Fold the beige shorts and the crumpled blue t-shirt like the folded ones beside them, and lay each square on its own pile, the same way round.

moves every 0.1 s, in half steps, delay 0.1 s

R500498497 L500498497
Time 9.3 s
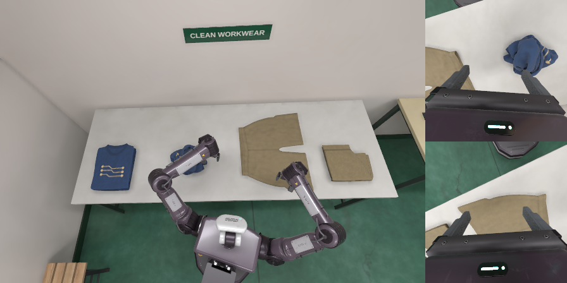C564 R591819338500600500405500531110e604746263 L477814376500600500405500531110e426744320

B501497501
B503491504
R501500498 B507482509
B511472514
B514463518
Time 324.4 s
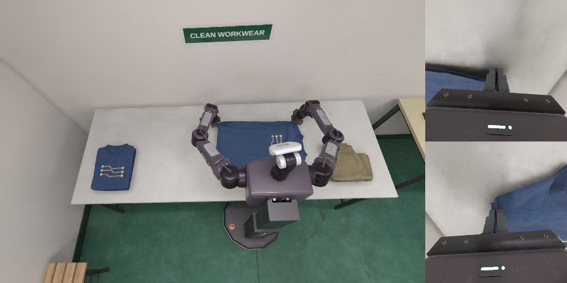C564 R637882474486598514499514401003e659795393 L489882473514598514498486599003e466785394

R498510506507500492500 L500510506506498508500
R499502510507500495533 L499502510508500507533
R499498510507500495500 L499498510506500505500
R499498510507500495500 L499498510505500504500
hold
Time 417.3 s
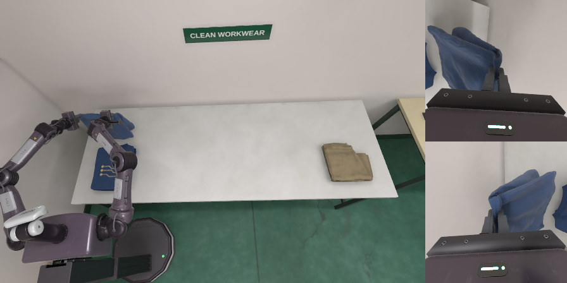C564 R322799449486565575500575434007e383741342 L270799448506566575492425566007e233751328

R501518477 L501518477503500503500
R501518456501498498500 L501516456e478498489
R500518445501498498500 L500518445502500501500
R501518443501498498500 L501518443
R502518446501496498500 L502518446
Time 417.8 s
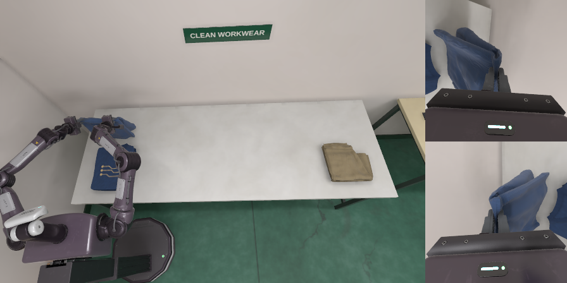C564 R322805442485564575503577436007e388741342 L270805442504564577494423564007e227752325

R500516450 L500516450
R502516452500496500500e515496495 L500516450
R500516450 L500516450
R502514449500496500500 L500514450
R503514450 L500514450
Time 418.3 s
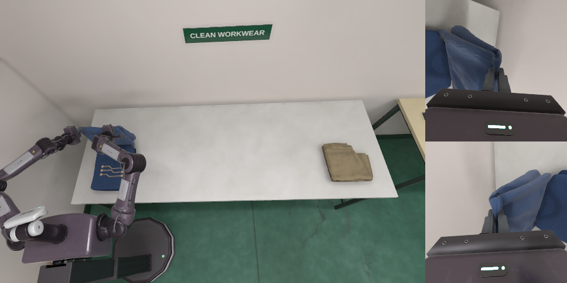C564 R322810428483564575505577436007e395740339 L270810428504564577494423564007e217753319

R502516452500496500500 L502516452e485500487
R501518453 L501518453502500501500
R502520454501498498500 L501520456
R501522456503498497500e500500500 L501522456502500501500
R501524456 L501524456
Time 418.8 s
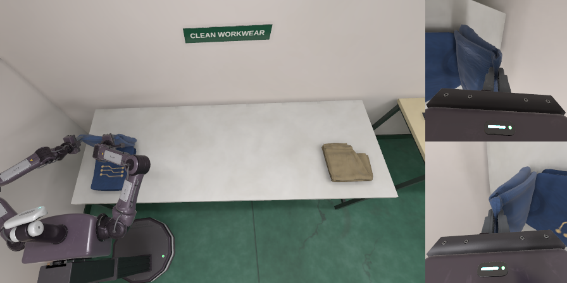C564 R322815415481564575507577436007e400740338 L270815415504563577494423564007e211753313

R501524456501498498500 L501524456502500501500
R501526456501496498500 L501524456503500503500
R501526456503498500500 L501526456
R502526457503498500500e493504505 L502526457502500501500
R502528457503498497500 L501528459503498503500
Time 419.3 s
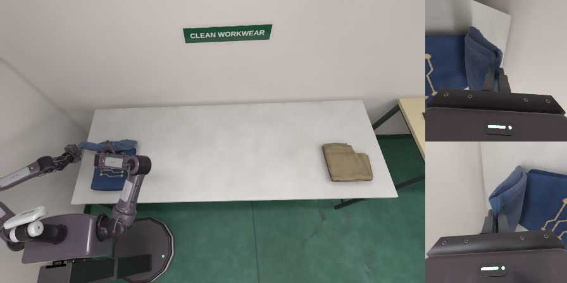C564 R322823404480562576509578438007e401742338 L270823403503562578496422562007e207757309

R500528457503498497500 L501528459
R501530459503498500500 L501528459502500501500e492510493
R503528460503498500500 L500528460503500503500e494508495
R501528462 L503530460e494512495
R501530462503498497500 L503530460503500503500e494514495
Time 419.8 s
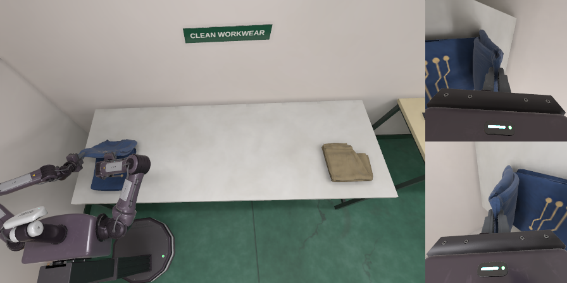C564 R322831393480561577511579440007e399743340 L270831392501561579497421561007e204760307

R501532462504498498500 L501532462e494514495
R501532462504500498500 L502532464503500500500
R500534460 L502532464504500501500
R500534463503500500500 L500534463503500503500
R502534464504500498500e470528516 L502534464503500503500e495522493
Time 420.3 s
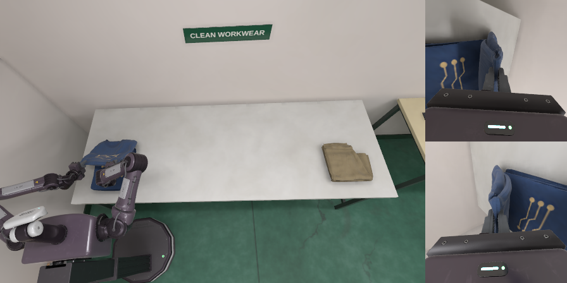C564 R322841383480559578512581442007e393749344 L271841382501559581498419559007e202764305

R502534464504500498500e467532517 L504534464e491530492
R502534464e470540516 L503534466504500501500e491528489
R502536464503500500500e471544515 L502534467e493520496
R500536466504500498500e473552513 L502534467504500501500e502510507
R502536467e477558512 L503536469e513508522
